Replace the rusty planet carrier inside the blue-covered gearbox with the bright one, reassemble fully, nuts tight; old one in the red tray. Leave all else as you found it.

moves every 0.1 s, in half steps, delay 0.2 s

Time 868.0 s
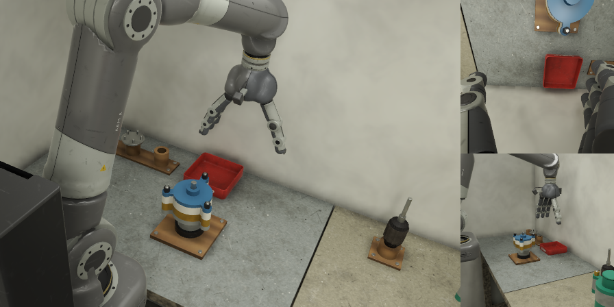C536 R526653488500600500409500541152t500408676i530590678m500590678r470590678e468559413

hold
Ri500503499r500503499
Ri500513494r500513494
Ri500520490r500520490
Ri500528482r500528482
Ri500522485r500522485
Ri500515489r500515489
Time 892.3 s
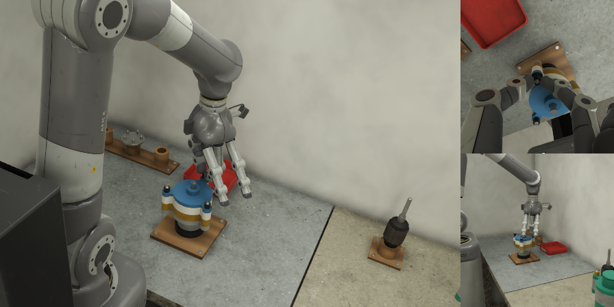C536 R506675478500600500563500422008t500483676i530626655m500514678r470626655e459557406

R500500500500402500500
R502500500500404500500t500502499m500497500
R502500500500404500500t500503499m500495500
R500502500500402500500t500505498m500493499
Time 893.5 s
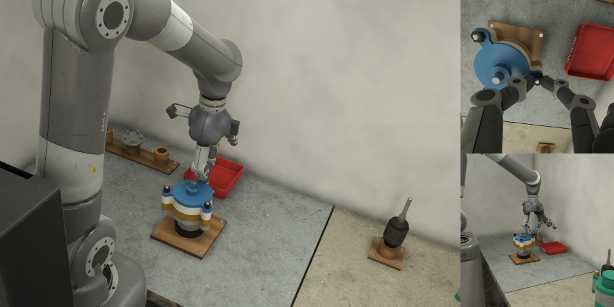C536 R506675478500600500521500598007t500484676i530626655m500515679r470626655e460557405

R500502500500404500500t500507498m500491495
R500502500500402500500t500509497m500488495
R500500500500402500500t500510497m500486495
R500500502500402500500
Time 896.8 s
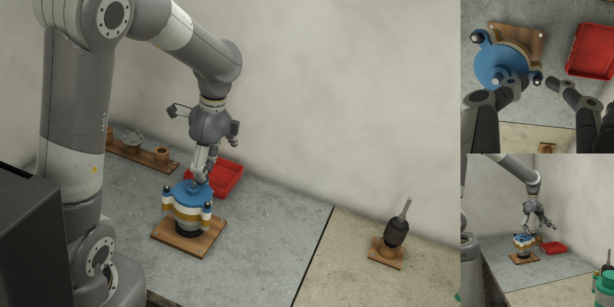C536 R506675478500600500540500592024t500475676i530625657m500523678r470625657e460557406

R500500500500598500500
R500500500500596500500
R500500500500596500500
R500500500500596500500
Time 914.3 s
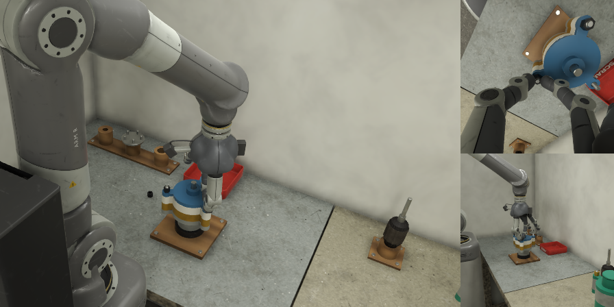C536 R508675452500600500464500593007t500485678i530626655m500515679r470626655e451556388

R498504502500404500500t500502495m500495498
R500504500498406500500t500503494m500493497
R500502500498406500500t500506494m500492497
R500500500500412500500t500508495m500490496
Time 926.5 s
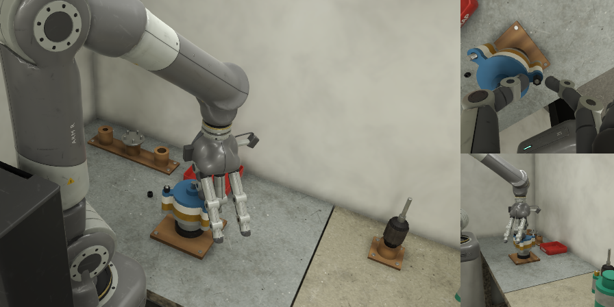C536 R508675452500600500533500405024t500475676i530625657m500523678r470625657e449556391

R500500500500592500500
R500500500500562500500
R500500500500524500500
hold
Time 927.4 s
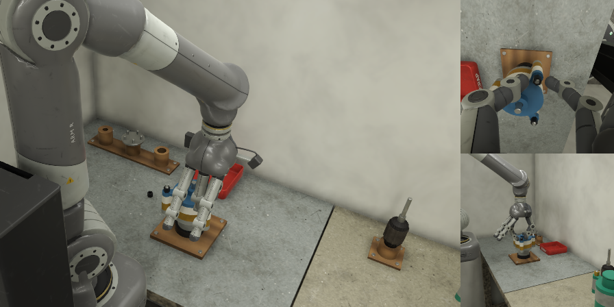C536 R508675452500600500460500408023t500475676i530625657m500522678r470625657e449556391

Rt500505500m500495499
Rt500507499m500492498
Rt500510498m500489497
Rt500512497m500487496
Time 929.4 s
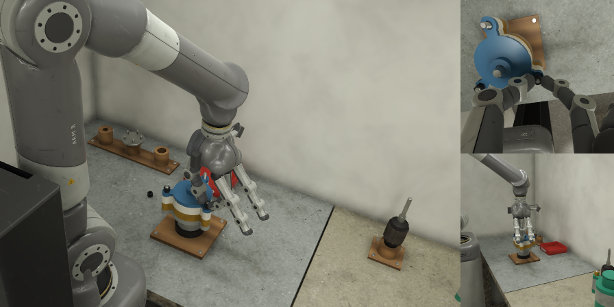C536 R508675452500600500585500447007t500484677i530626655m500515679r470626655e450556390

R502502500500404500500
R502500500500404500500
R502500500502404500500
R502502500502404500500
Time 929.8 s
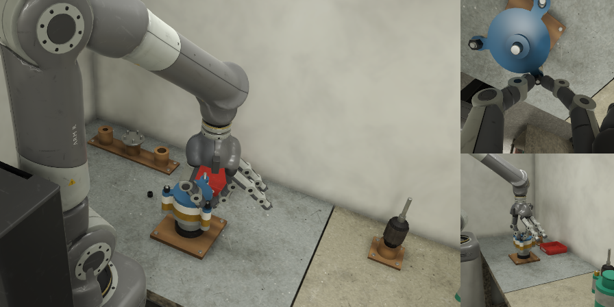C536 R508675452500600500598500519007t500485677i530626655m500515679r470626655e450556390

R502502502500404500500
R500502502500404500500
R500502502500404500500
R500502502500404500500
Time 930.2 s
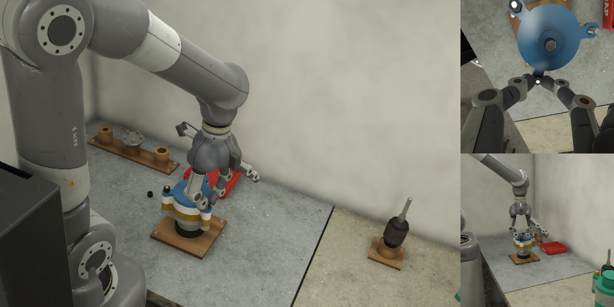C536 R508675452500600500560500580007t500484677i530626655m500515679r470626655e451556389

R500502502500404500500
R500502502500404500500
R500502502500404500500
R498502502500404500500
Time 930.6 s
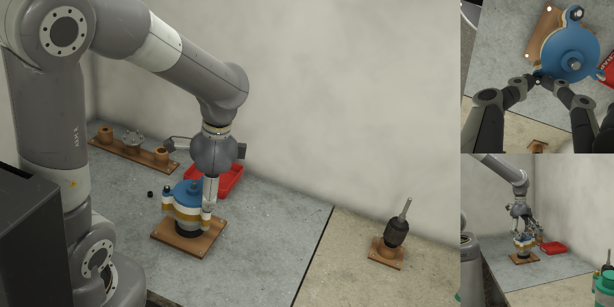C536 R508675452500600500490500600007t500484677i530626655m500515679r470626655e451556389

R498502502500404500500
R498502502500404502500
R498502500500404502500
R498502500500406500500
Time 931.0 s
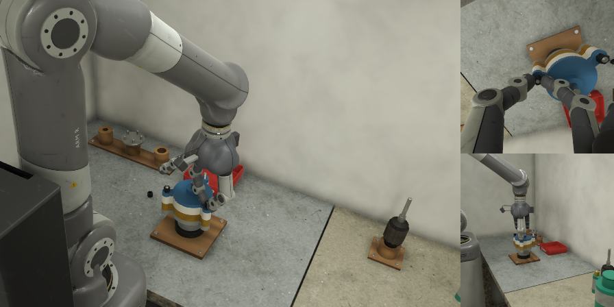C536 R509675452500600500426500567007t500484677i530626655m500515679r470626655e452556388

R498502500500418500500
R498502500500436500500
R498502500500464500500
R498502500500488500500
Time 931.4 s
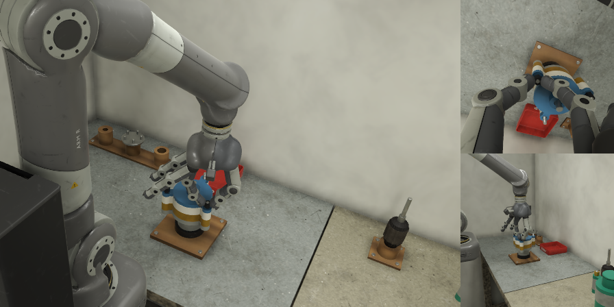C536 R509675452500600500400500504007t500485677i530626655m500515679r470626655e452556388

hold
hold
Rt500500499m500498499
R498502500500508500500t500501500m500499500
R498502500500542500500t500499500m500501500
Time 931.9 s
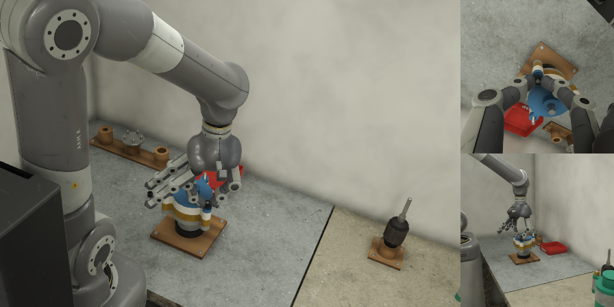C536 R509675452500600500401500486007t500485677i530626655m500515679r470626655e453556387

R498502500500578500500t500498500m500502500
R498502500500596502500t500497500m500504500
R498500500500598502500t500493499m500507499
R500500500500596500500t500491498i500499501m500508499r500499501
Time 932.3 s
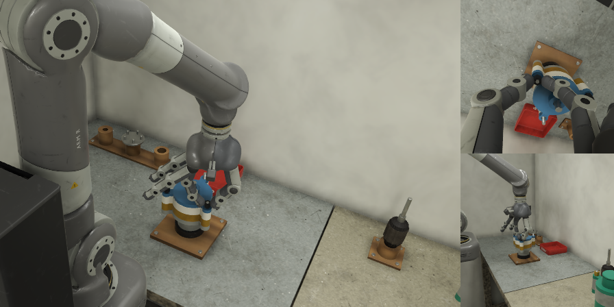C536 R508675452500600500402500517011t500482678i530626655m500517680r470626655e452556388

R500500500498596500500t500493498m500505499
R500500500500596500500t500497499m500501499
R502500500500596500500t500501500i500499501r500499501
R500500498500596500500
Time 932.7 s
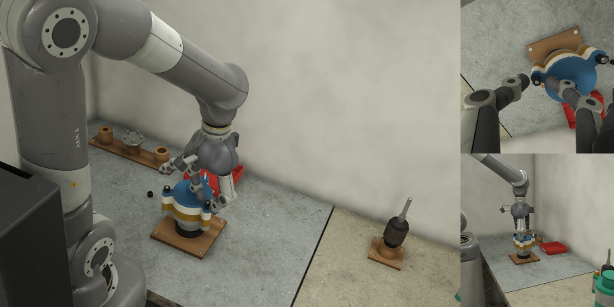C536 R508675452500600500440500580026t500474676i530626656m500524679r470626656e452556389

R500500500500598500500m500499500
R500500500500596500500
R500498500500596500500
R500500500500596500500
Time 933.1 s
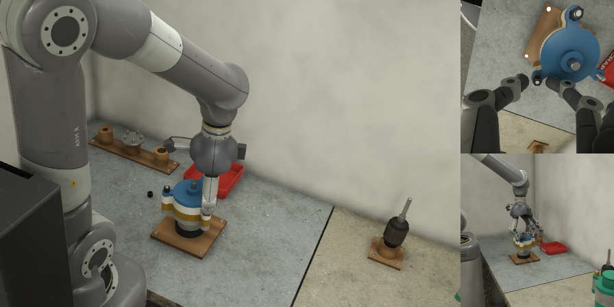C536 R508675452500600500510500600025t500475676i530625657m500523678r470625657e451556389

R500500500500596500500
R500500500500596500500
R500500500500598500500
R500500500500596500500
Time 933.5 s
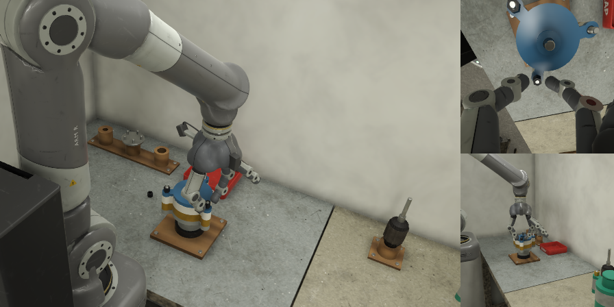C536 R508675452500600500574500567024t500475676i530625657m500523678r470625657e451556390

R500500500500596500500
R500500500500596500500
R500500500500596500500
R500500500500596500500
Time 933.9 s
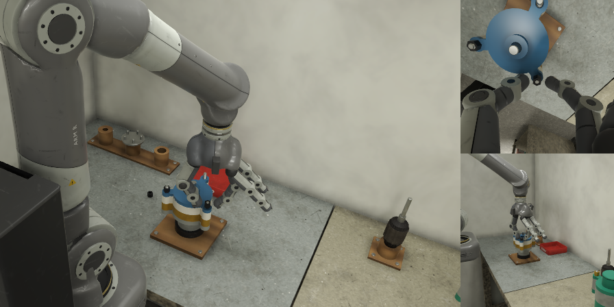C536 R508675452500600500600500498024t500475676i530625657m500523678r470625657e450556390

R500500500498596500500
R500500500498596500500
R500500500500596500500
R500500500500598498500
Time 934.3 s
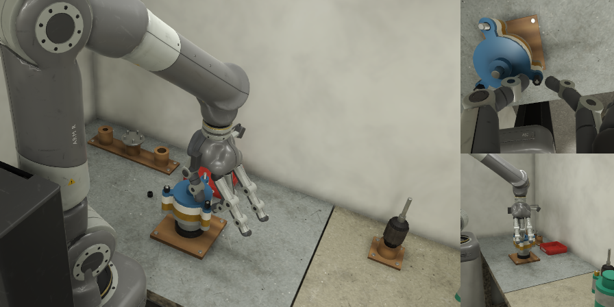C536 R508675452500600500572500431024t500475676i530625657m500523678r470625657e450556391

R498500500500596500500
R500500500500596500500
R500500500500596500500
R500500500500584500500
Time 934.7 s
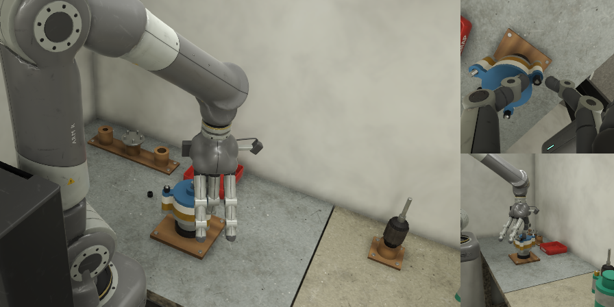C536 R508675452500600500507500400024t500475676i530625657m500523678r470625657e449556391

R500500500500546500500
hold
R500500500500500500500
R500500500500500500500
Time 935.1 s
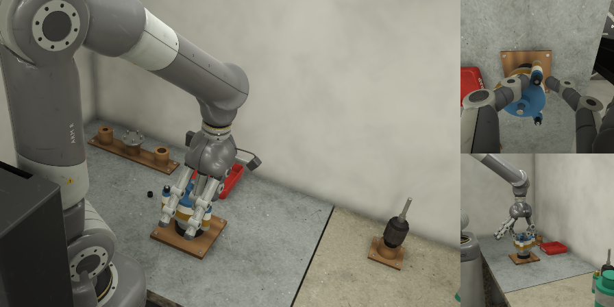C536 R508675452500600500451500413024t500475676i530625657m500523678r470625657e449556391

hold
Rt500508500i500501499m500492500r500501499
hold
hold
Ri500501499r500501499
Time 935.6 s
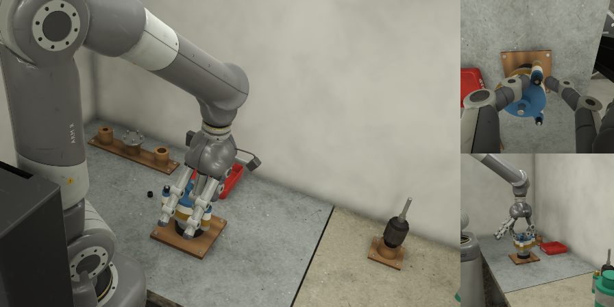C536 R508675452500600500451500413018t500478676i530625656m500520678r470625656e449556391

Rt500503500m500498500
Rt500504499m500497499
Rt500505498m500496499
Rt500506497m500494498
hold
Rt500506497m500493498
Rm500492497
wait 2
R500498500500480500500
R500498500500456500500
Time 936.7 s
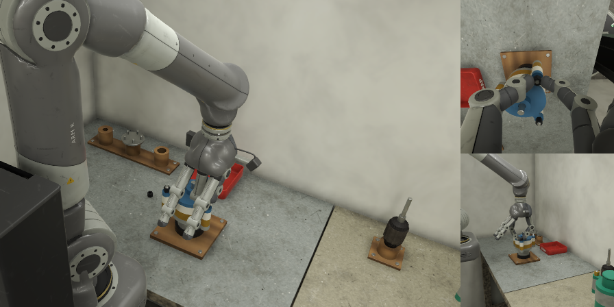C536 R508675452500600500451500413008t500483676i530626655m500515678r470626655e449556391

R500500500500432500500
R500498500500414500500
R500498500500406500500
R500500500500404500500
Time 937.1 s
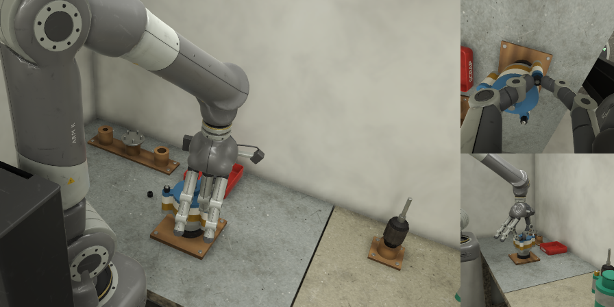C536 R508675452500600500488500401008t500483676i530626655m500515678r470626655e449556391

R500500500500404500500t500500501m500499500
R500498500502402500500
R500498500502402500500
R500500500500402500500t500502500m500497499
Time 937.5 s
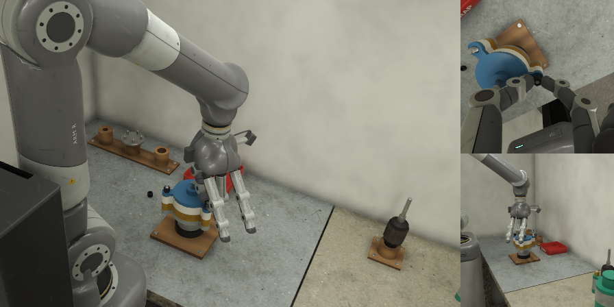C536 R508675452500600500558500419010t500483676i530626655m500516679r470626655e450556391

R500502500500404500500t500504499m500495498
R500500500500402500500t500505498m500494497
R500500500500402500500t500505497m500493497
R500500500500404500500
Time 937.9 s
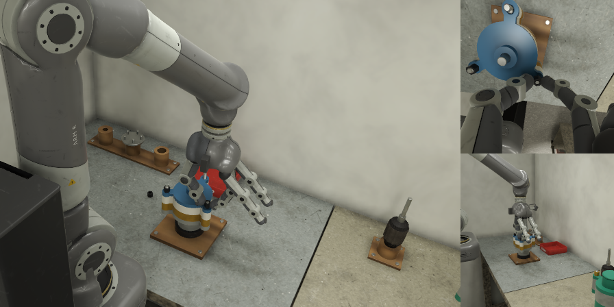C536 R508675452500600500600500490009t500483677i530626655m500516678r470626655e450556390

R500500500500404500500t500500499m500499500
R500500500500402500500t500501500m500498500
R500500500500402500500
R500500500500402500500t500503500m500496500
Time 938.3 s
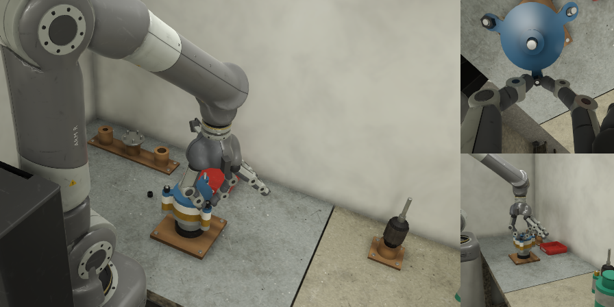C536 R508675452500600500585500553010t500482676i530626655m500516678r470626655e451556390

R500500500500402500500t500504499m500495499
R500500500500404500500t500506499m500494498
R500500500500404500500t500506498m500494497
R500500500500402500500
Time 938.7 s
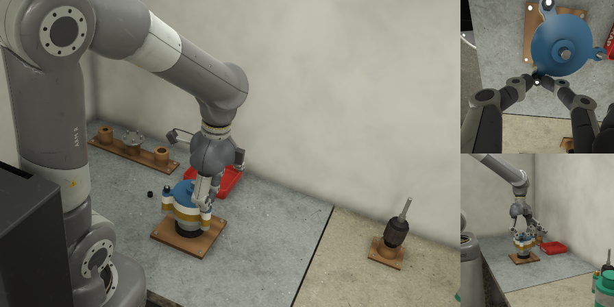C536 R508675452500600500526500597010t500482676i530626655m500515679r470626655e451556389

R500500500500402500500
R500500500500402500500t500501499m500499499e499500506
R500500500500402500500
R500500500500404500500m500497499
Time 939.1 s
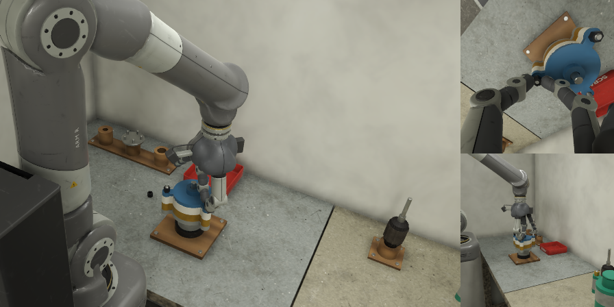C536 R508675452500600500453500588009t500483676i530626655m500515678r470626655e452556388

R500500500500404500500t500502498m500495498
R500500500500402500500m500494498
R500500500500404500500t500504498m500493498
R500500500500414500500m500492498
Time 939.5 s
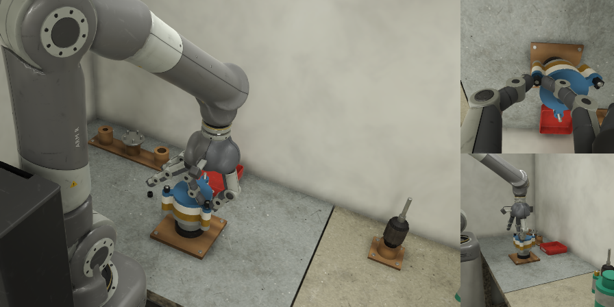C536 R508675452500600500405500533010t500482676i530626655m500516678r470626655e452556388

R500500500500428500500
R500494500500456500500
R500486500500484500500t500501501m500500499
R500482500t500502501
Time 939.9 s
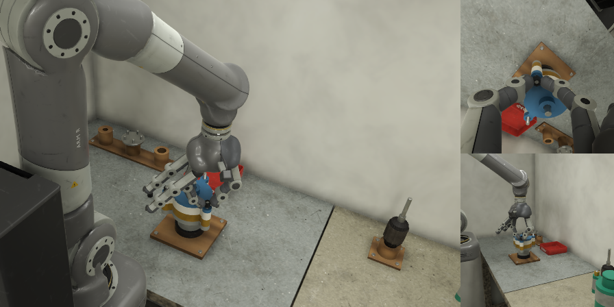C536 R508675452499600500404500473009t500482675i530626655m500515678r470626655e452556388

R500480500t500503501
R500486500t500504500m500498499
Rt500505500m500496499
Rt500505499m500494499
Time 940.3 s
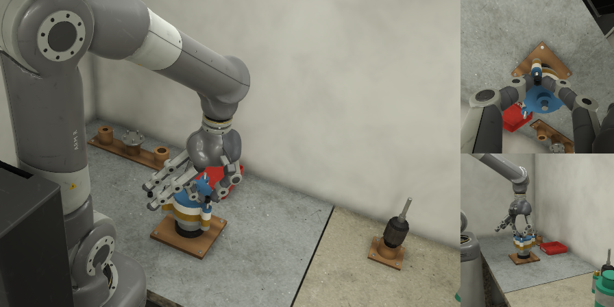C536 R508671452500600500405500470010t500483677i530626655m500517678r470626655e451556386

Rt500504497m500492498
hold
R500488502
R498474502
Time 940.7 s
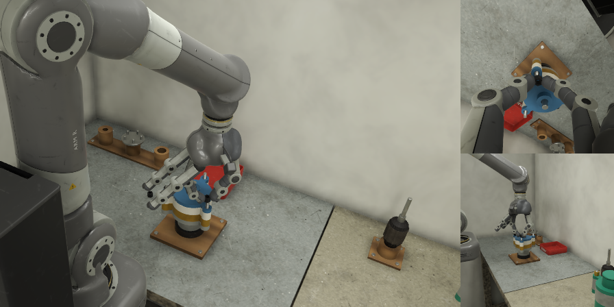C536 R508671452499600500404500470009t500484677i530626655m500516679r470626655e451556386

R487460508
R469452518
R445468535
R421498553498500500500
